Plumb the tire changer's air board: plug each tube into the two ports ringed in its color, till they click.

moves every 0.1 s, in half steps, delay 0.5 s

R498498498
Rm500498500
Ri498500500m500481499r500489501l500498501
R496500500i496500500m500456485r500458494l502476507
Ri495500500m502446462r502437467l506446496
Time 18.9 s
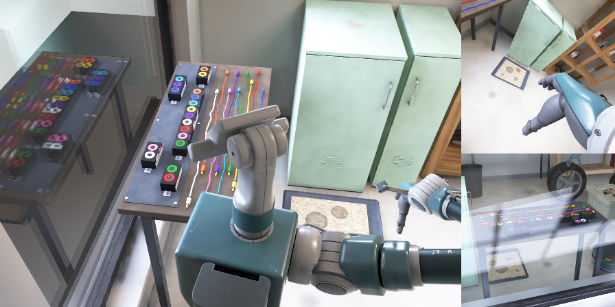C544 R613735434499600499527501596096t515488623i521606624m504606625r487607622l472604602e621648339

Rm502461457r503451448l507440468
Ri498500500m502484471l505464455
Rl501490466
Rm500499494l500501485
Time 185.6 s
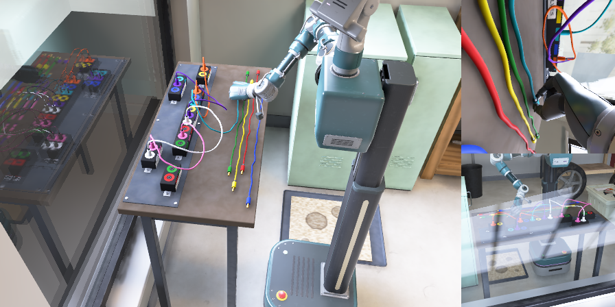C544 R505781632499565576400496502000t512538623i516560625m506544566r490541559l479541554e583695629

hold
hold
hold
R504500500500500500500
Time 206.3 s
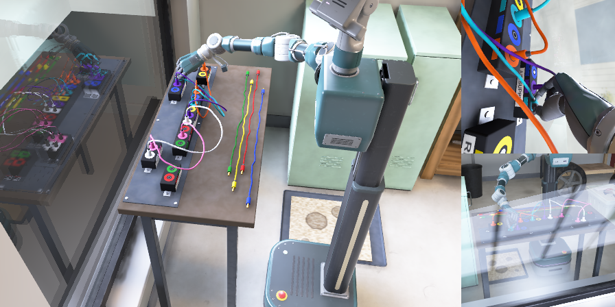C544 R443769651448579533436489424000t514536623i516558625m507544566r490540558l479540553e552714619

R504502498511498505500t501495501i499504501m500499505l501498507e508500503
R506504497519496512500m500500504
R506506495524494516500t501496501i499504501m500500503r500500502l500499504
R506508495524496516500t502496501i500503500m499500502r500500502
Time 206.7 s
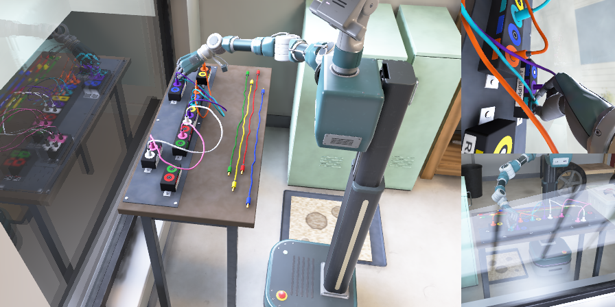C544 R443769651448579533436489424002t514535623i516559625m507545564r490541557l478541552e552714619

R504508498515498511500t502496501i500503500m499500502r500500502l500500501
R504506498507498505500m500500502r500500502
R502506498t503496501m500500502
Ri499503500m500501502
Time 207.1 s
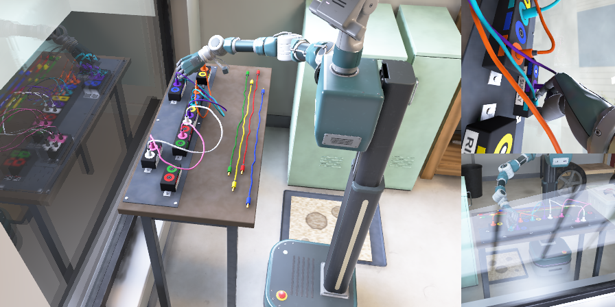C544 R443770652443573538438493422005t514532624i515562626m507543570r490540563l479539558e555714620

Rt504496501
hold
Rt505496501
hold
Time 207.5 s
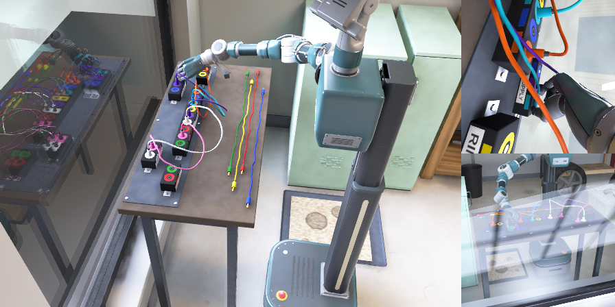C544 R443770652438565543440496420007t513531624i515563625m506543572r491540566l479539560e558717620

R502504496500502498500t506495501
R501500494495506494500
R501496494491510491500i499503501
R501496492487514487500t505499501i500502501
R501498492485516485500t503507499i500496499m500500499r500500499l500500499
R501502492t503501500i500501500m500500501r499500500l500501500
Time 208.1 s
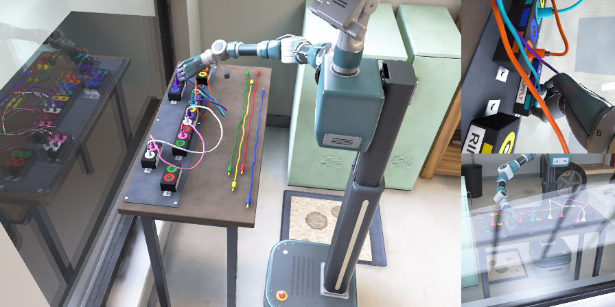C544 R443770652438565543440496420007t513531624i515563625m506544574r491540566l479539560e558717620

R501504494t504500500m500500501l501500500
R502506496498502498500r500500501l501500500
Rt505498501
Ri499504501
